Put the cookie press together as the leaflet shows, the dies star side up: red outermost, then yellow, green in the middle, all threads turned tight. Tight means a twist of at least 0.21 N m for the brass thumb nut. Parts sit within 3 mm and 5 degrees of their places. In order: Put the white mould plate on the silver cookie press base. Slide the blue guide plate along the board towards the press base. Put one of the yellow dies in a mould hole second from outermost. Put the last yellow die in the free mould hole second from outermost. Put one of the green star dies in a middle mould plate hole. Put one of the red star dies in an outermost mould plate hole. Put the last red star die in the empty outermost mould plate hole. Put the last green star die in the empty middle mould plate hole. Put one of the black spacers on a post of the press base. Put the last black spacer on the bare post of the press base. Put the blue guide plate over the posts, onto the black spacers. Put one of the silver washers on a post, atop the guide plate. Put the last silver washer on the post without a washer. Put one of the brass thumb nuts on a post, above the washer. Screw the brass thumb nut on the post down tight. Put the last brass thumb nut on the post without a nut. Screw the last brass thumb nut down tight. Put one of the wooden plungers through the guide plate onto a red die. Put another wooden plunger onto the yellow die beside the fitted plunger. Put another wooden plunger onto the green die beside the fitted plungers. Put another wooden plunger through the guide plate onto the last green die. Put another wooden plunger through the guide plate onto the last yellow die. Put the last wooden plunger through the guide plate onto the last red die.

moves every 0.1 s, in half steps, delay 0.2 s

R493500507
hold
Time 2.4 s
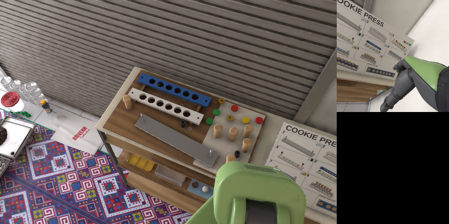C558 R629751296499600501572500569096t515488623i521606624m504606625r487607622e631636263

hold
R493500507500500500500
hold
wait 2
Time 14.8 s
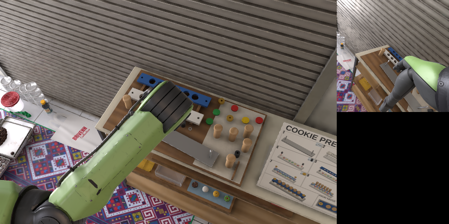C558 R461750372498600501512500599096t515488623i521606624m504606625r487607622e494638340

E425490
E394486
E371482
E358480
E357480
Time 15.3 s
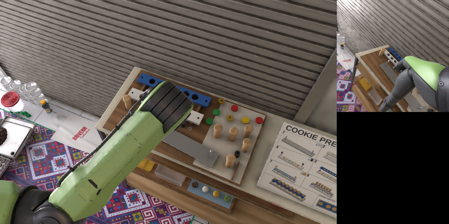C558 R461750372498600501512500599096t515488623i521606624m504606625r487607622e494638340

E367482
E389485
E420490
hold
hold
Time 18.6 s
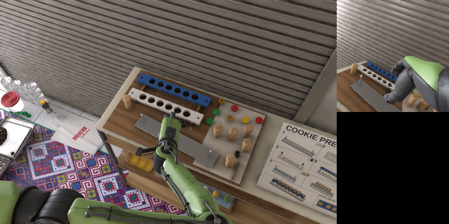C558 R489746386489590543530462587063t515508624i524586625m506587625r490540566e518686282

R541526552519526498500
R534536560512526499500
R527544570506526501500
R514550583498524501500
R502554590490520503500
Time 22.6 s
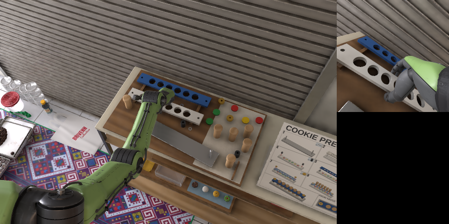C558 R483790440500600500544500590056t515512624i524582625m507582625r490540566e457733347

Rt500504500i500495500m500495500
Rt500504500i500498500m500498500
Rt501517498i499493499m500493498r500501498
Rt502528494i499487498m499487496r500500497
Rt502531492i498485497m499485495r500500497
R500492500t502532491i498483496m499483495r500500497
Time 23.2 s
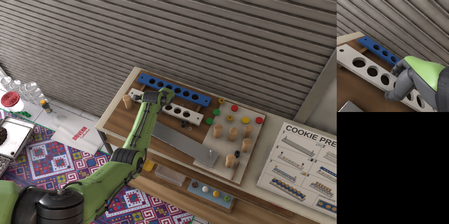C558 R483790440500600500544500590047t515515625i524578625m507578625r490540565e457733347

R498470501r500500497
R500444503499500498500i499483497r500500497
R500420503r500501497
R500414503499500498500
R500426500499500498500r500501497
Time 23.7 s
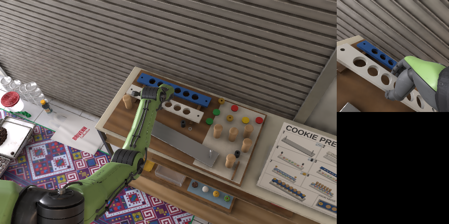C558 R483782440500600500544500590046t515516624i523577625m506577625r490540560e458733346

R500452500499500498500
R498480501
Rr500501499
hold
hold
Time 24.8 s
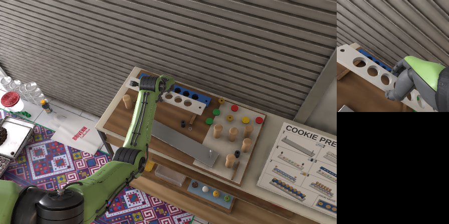C558 R486768439502600499545500589046t515516624i523577625m506577625r490543556e459732346

R503500497 B500500438
B500500433
R499502499 B500500431
B500500433
B500500438
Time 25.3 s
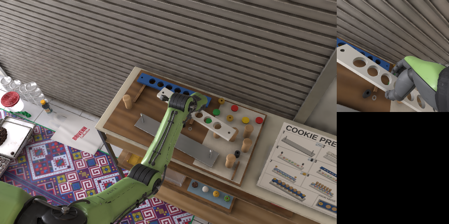C558 R519768414502600498564500577046t515516624i523577625m506577625r490543556e472732331

B500500448
R499500502 B500500460
B500500474
R498500504
R496500503 B502500510
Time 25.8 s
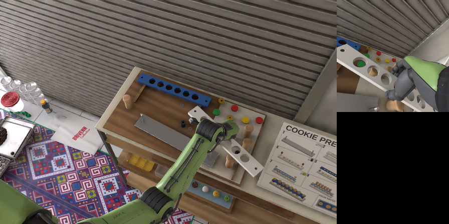C558 R544768385501600498578500563046t515516624i523577625m506577625r490543556e481732312

B503500530
R497502505 B505500545
R497502505498498499500 B505500550
B504500543
R501500498 B503500527
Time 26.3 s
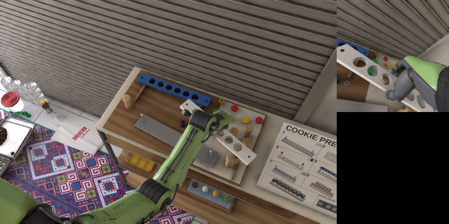C558 R534768400501600499572500570046t515516624i523577625m506577625r490543556e480732319

hold
R504500495
hold
hold
hold
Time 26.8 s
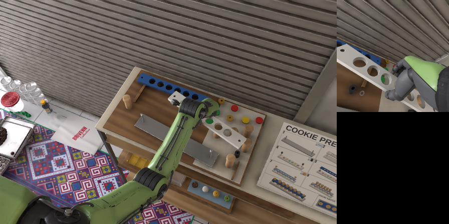C558 R527768410502600498566500575046t515516624i523577625m506577625r490543556e477731328

R472506494500496500500
R446510486500490500500
R425512478500486500500
R413508474500484500500
R410508471500484503500
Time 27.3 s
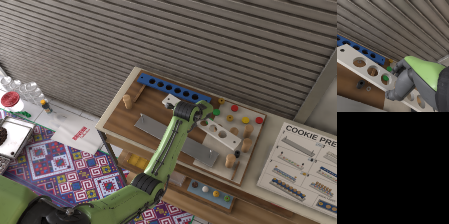C558 R519769408502600498563500578046t515516624i523577625m506577625r490543556e474735325

R416506469500486503500
R434502472500490503500t501532492m500484496r500501500
R454500479500494503500
R475502490
hold
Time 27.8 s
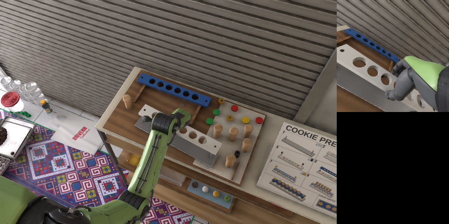C558 R498770400501600500553500585046t515516624i523577625m506577625r490543556e462747315

hold
R499500502500500500500
hold
hold
hold
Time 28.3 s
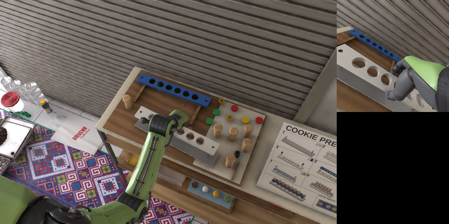C558 R496770399500600500552500585046t514516624i524577625m506577625r490543556e460748313

Rt504532491
R499500502500502503500
R496500502502504504500
R496500502
R497500500502502501500
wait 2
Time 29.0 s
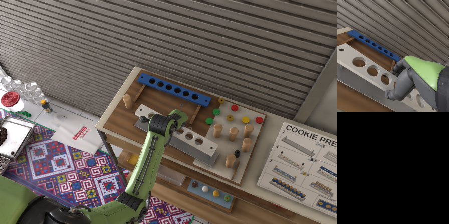C558 R496770399498600500554501584046t515516624i524577625m506577625r490543556e460748314

hold
hold
R500504500498498499500
R500506500498496499500
R500504500498498499500
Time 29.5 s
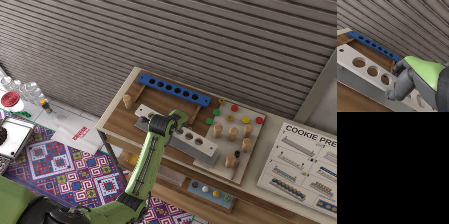C558 R495770399498600501554500584046t515516624i524577625m506577625r490543556e459748314

hold
hold
hold
hold
hold
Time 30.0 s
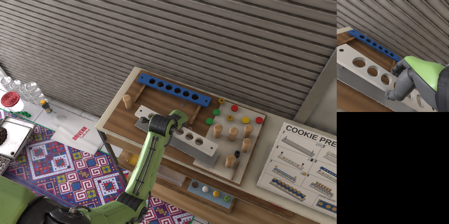C558 R496771399499600500553501585046t515516624i524577625m506577625r490543556e460748314

R498504499
R498508499
R498512499
R500514500
R500514500
R500510500
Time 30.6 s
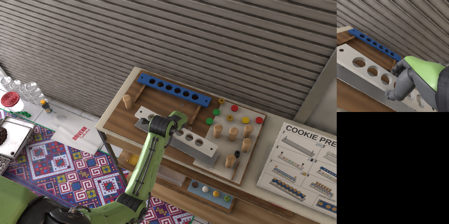C558 R496773399499600500553501585046t515516624i524577625m506577625r490543556e459748313

hold
hold
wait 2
R499514502
R499530502
R499538502
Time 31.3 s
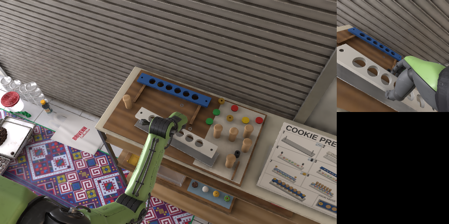C558 R496774399499600500553501585046t515516624i524577625m506577625r490543556e459748313

R499540502t504532491
R497540500503500500500
R498538499
R500534500500500500500
R500532500
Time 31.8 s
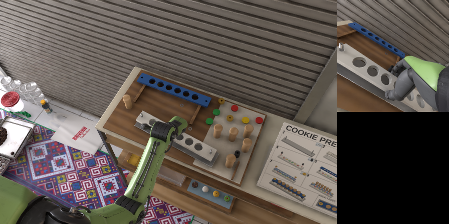C558 R496784399498600500553501585046t515516624i524577625m506577625r490543556e458750311

hold
R500506500
hold
hold
R500502500t502525495i499487498m499487497
Rt501509499i500496499m500496499
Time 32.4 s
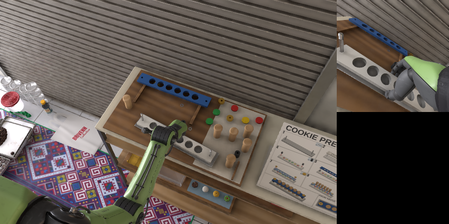C558 R496790399498600500552501585046t515516624i524577625m506577625r490543556e457750310

Rt500499500i500501500m500501500
Rt500498500i500502500m500502500
Rt500498500i500503500m500503500
Rt500497500i500504500m500504500
Rt500493500i500506500m500507500r500498504
Rt500496500i500503500m500504500r500497506
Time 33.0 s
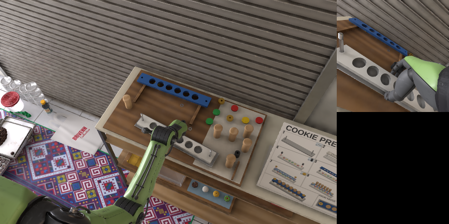C558 R496790399498600501553501585052t515513625i524580625m506580625r490543556e457750310

Rr500497507
Rt500501500r500499505
Rr500500504
Rm500499500
hold
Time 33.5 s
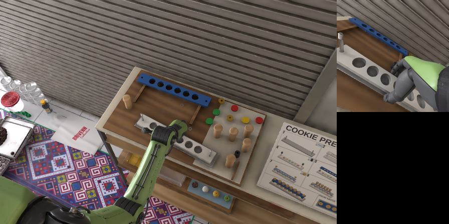C558 R496790399498600500553501585061t515509625i524584625m506585625r490540564e457750310

hold
R500484500t500498500i500502500m500502500
R501464498
R504456498500502500500
R504460498
R503476500
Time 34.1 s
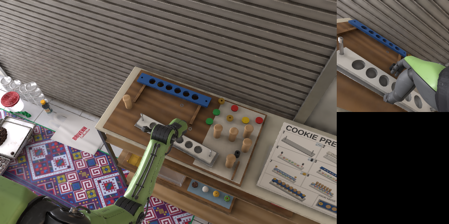C558 R496786399498600500553501585063t515508625i524585625m506586625r490540566e458750310

R500494500500500500500
hold
hold
B504500499
B514500497
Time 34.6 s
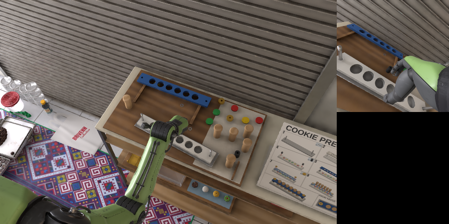C558 R496780399499600500554501584064t515507625i524586625m506586625r490540566e459749311

B529500493
B542500491
B552500489
B557499487
B557499485
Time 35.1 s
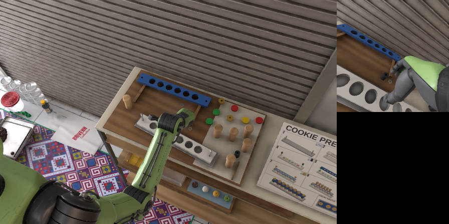C558 R505780409499600501556500583064t515507625i524586625m506586625r490540566e464749320

B551499488
B542500491
B530500494
B515500496
B503500505
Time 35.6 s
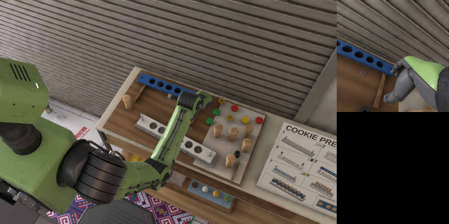C558 R522780430498600500559501581064t515507625i524586625m506586625r490540566e477749343

B499500522
R497498498 B499500540
R498504506 B500500553
B500500558
B500500553
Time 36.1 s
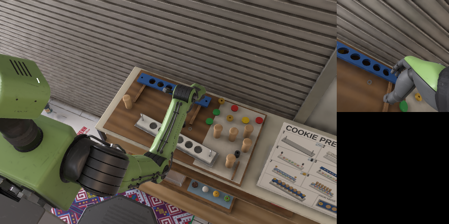C558 R513780439498600501553500585064t515507625i524586625m506586625r490540566e477749350

B500500541
B500500523
hold
R503502500
hold
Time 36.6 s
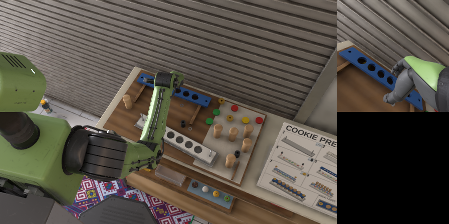C558 R494780454499600500539501592064t515507625i524586625m506586625r490540566e471749361

hold
hold
hold
R499510521501502504500
R497518540504506507500
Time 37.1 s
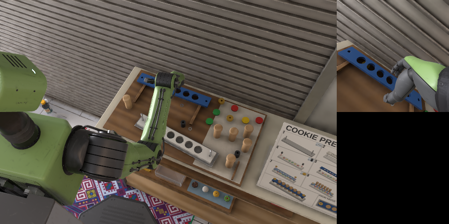C558 R494780454499600500540501592064t515507625i524586625m506586625r490540566e471749361

R494518542504506507500
R496514533503504506500
R499508518
hold
hold
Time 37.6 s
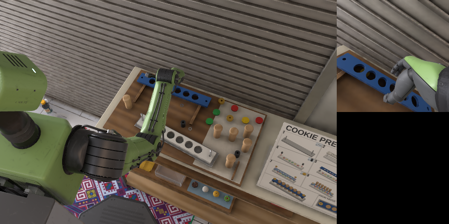C558 R493783462493600502543501590064t515507625i524586625m506586625r490540566e471746367

hold
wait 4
R497502500
hold
hold
R500502500
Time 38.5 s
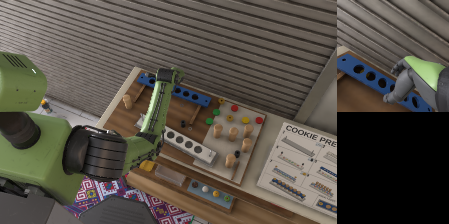C558 R493783462493600503543500590064t515507625i524586625m506586625r490540566e471746368

hold
R501512501
R503522500
R503526500
R501528499
R500524500
R500522500
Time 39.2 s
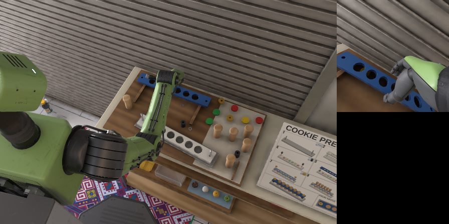C558 R494787462493600503543501590064t515507625i524586625m506586625r490540566e471746368

hold
R500506500
hold
hold
hold
Rt500504500i500495500m500495500
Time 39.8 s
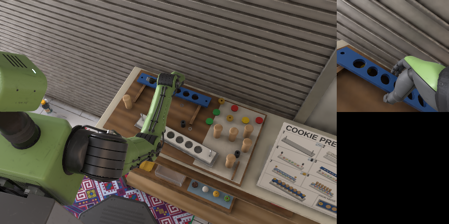C558 R494791462493600503543500590064t515507625i524586625m506586625r490540566e471746367

hold
Rt500504500i500495500m500495500
Rt500504500i500495500m500495500
Rt500504500i500495500m500495500
Rt500504500i500495500m500495500
Rt499500500i500499500m500499500
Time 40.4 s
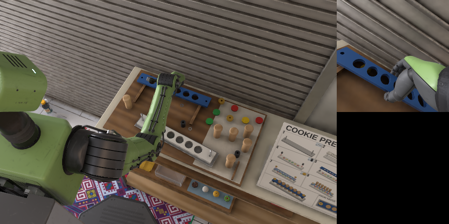C558 R494791462493600503543500590052t515513625i524579625m506579626r490540566e471746367

Rt500512498i499495499m500495498r500500499
Rt501524496i499489498m500489497r500500497
Rt503532492i499485497m499485495
R500496500r500500497
R499488499t503532492i498483497m499483495r500500497
R494484492
R486486477r500500497
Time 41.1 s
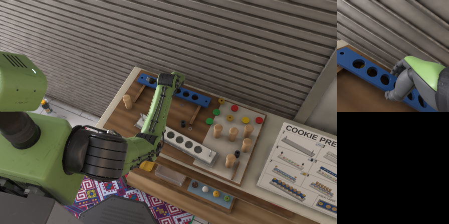C558 R494790462493600503543500590046t515516624i524577625m506577625r490540563e471746367

R479492465501498501500
R475496458r500501497
R472500455500496500500
R472502455500494500500
R473504456t502532492m500484496r500501499
